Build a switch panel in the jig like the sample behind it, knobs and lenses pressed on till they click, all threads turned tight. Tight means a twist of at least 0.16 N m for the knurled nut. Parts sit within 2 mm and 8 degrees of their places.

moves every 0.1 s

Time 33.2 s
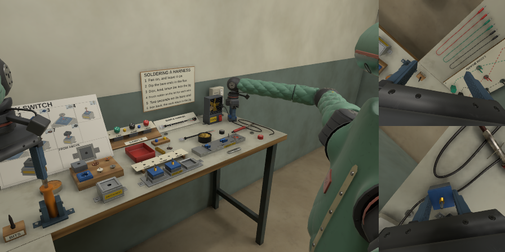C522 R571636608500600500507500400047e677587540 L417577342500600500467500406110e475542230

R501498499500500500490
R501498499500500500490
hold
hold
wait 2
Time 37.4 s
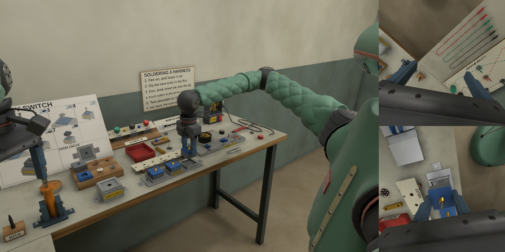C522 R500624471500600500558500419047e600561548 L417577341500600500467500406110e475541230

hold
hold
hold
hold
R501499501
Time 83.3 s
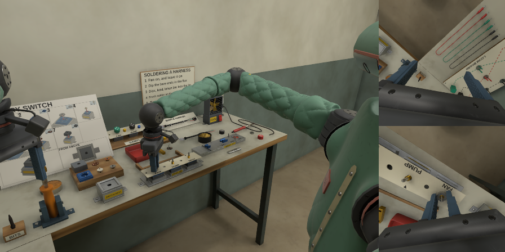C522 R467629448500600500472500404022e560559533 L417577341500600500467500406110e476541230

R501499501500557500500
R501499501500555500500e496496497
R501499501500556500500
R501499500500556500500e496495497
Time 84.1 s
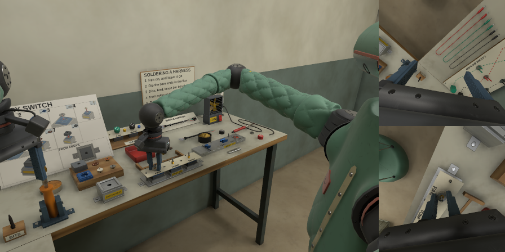C522 R467629448500600500404500528022e560555532 L417577341500600500467500406110e476541230

R501499500500512500500
hold
hold
R501499501500496500500
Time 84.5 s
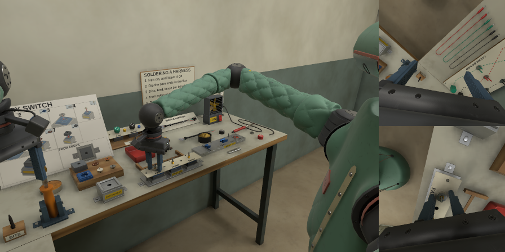C522 R467630448500600500407500538032e560554532 L417577341500600500467500406110e476541230

R501498501500477500500e497502499
R501498500500457500500
R502499500500447500500
R502499501499445500500e497508500
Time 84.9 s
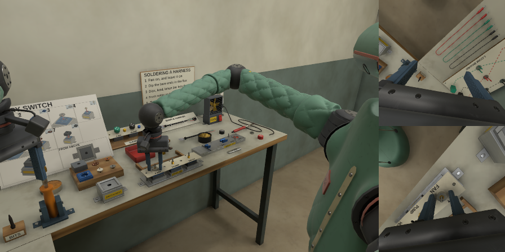C522 R467630448500600500401500486032e560556532 L417577341500600500467500406110e476541230

R501498501499445500500
R501498500500445501500
R501500500500444501500e495509499
R501499500500445500500
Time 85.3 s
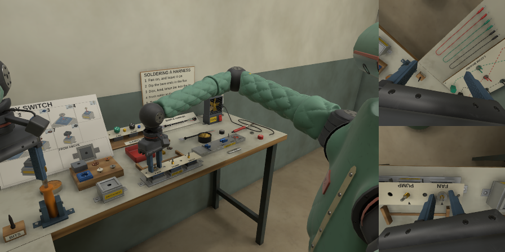C522 R467630448500600500443500417032e560558533 L417577341500600500467500406110e476541230

R501498500500446500500e495505498
R501499500500445500500
R501499500500445500500
R501499500500445500500e496506499
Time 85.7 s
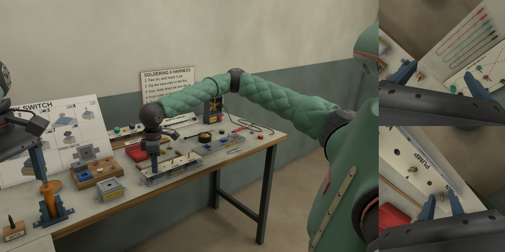C522 R467629448500600500520500402032e560561533 L417577341500600500467500406110e476541230

R501499501500444500500
R501498501500444501500
R502499500500444501500e496507499
R501499500500444500500
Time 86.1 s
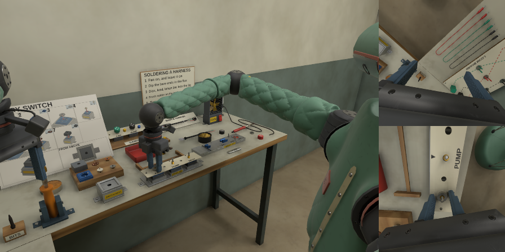C522 R467630448500600500586500449032e560562534 L417577341500600500467500406110e476541230

R501498500500445500500e495505498
R501499500500445500500
R501498500500444501500e497505499
R501499501500444500500
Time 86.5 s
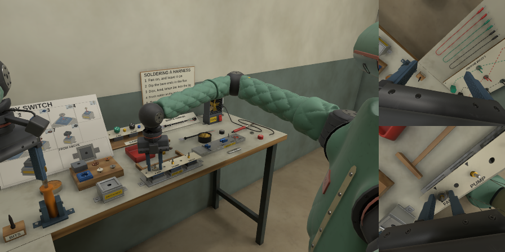C522 R467629448500600500596500527032e560564534 L417577341500600500467500406110e476541230

R502499501500444500500
R501499500500444500500e496507499
R501499500500445501500
R501499500500444500500e495505498
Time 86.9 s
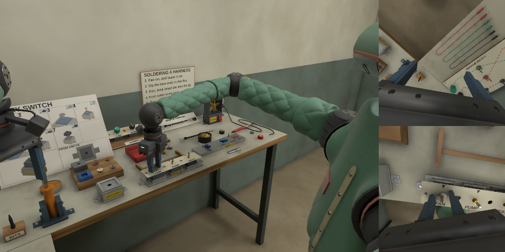C522 R467629448500600500545500589032e560566534 L417577341500600500467500406110e476541230

R502499501500445500500
R501498500500447500500e496503498
R501499500500460500500
R500498500500474500468
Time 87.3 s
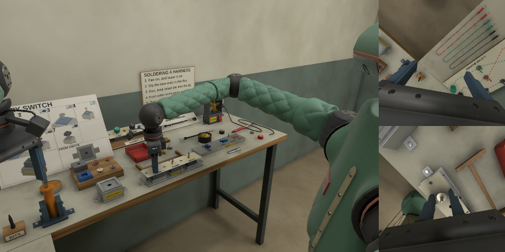C522 R467630448500600500475500597032e559567534 L417578341500600500467500406110e476541230

R501498501499486500500
R502499501499494501500
R501499501500498501500
R501499500
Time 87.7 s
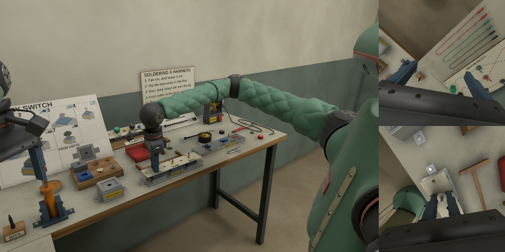C522 R467629448500600500461500592022e560567534 L417577341500600500467500406110e476541230

hold
R501499500500500500500
hold
hold
R501499500500523500500e496500498
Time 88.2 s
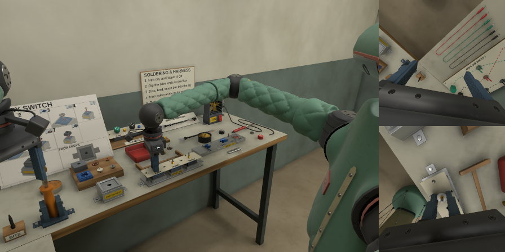C522 R467629448500600500461500592022e559567534 L417577341500600500467500406110e476541230

R501499500500546500500
R501499500500555500500e496500498
R501499501500555500500
R501499501500557500500e497497498
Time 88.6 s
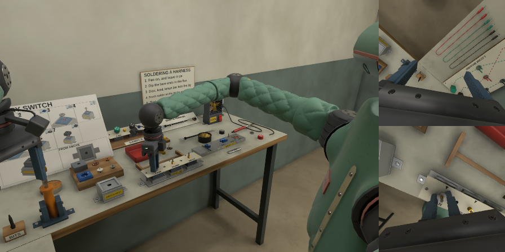C522 R467630448500600500533500594022e559566534 L417577341500600500467500406110e476541230

R501499501500557500500
R501499500500557500500
R501499500500557500500e496499498
R501499500500556500500
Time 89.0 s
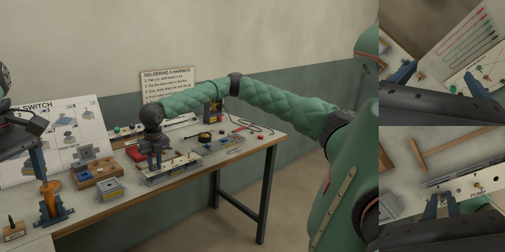C522 R467630448500600500592500539022e560565534 L417577341500600500467500406110e476541230

R501499500500556500500e496496497
R501499500500555500500
R501499500500557500500
R501499500500557500500e495498497
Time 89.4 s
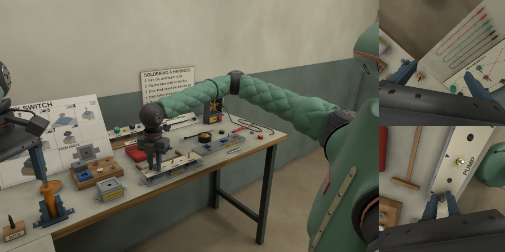C522 R467630448500600500591500458022e560563534 L417577341500600500467500406110e476541230

R501499500500555500500
R501499500500542500500
R501499500500531500500e495501497
R501499500500524500500
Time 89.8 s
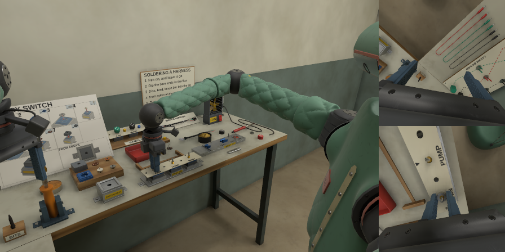C522 R467630448500600500548500412022e560561533 L417577341500600500467500406110e476541230

R501499500500522500500
R501499500500522500500e495500497
R501499500500523500500
R501499501500523500500
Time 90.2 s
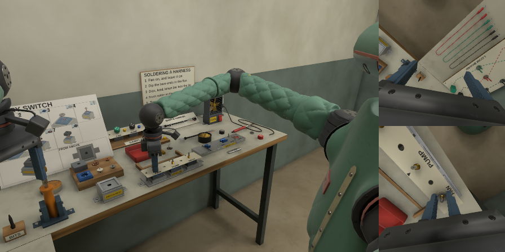C522 R467630448500600500516500401022e560560533 L417577341500600500467500406110e476541230

R501499501500523500500
R501498501500523500500e496500498
R501498500500523500500
R501499500500522500500
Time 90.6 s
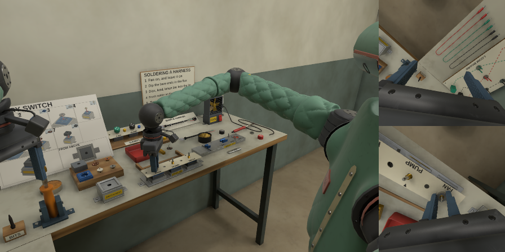C522 R467630448500600500482500402021e560560533 L417577341500600500467500406110e476541230

R501499500500522500500e495500497
R501499501500523500500
R501498501500524500500
R501499501500524501500
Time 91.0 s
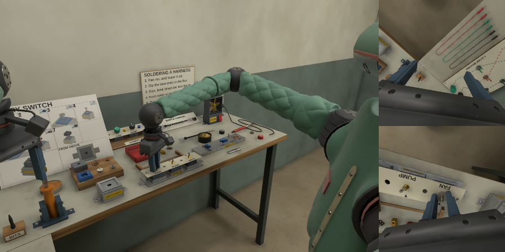C522 R467630448501600500452500412021e560559533 L417577341500600500467500406110e476541230

R501499501500524501500e496498497
R501499500500525500500
R501498500500525500500
R501499500500523500500
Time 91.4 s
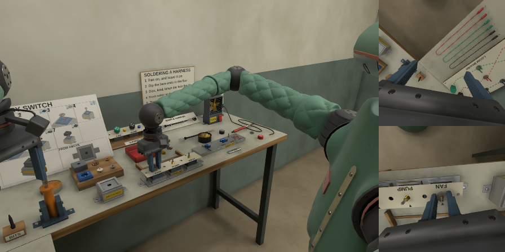C522 R467630448500600500425500433022e560558533 L417577341500600500467500406110e476541230

R501499500500524500500
R502498500500524500500e495500497
R501498500500523500500
R501498500500522500500
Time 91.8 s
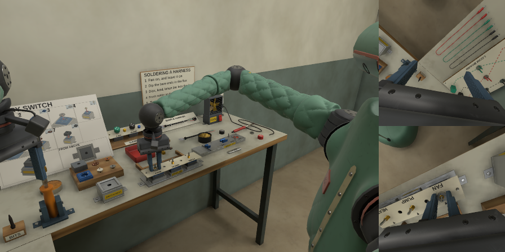C522 R467630448500600500407500463021e560557533 L417577341500600500467500406110e476541230

R501499500500522500500e495500497
R501499501500524501500
R501499501500525501500
R501499501500524500500e495500497
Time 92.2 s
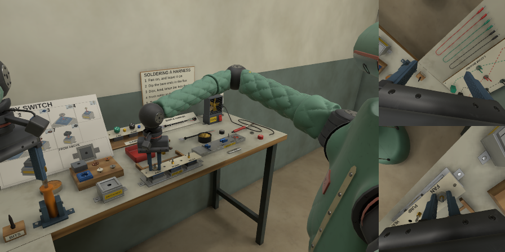C522 R467630448500600500400500495022e560556532 L417577341500600500467500406110e476541230

R501499500500524500500
R501498500500524500500
R501498501500522500500
R501498501500513500500e496500498
